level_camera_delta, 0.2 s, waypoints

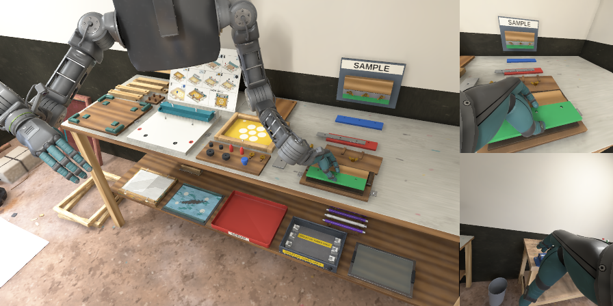R -372 440 560, 52 86 -3, 52 -34 -78, 96, tips 15 -12 123, 21 106 124, 4 106 125, -13 107 122. L 299 813 868, 53 80 -27, -43 -2 -90, 20, tips 15 -23 124, 16 -70 125, 7 -45 63, -11 -43 56. Base. Camera 869, -6 62 78, 100 9 0

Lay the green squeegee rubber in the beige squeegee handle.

L500504500500501500485t502485496i502515496m500500500r500500500 B500500499
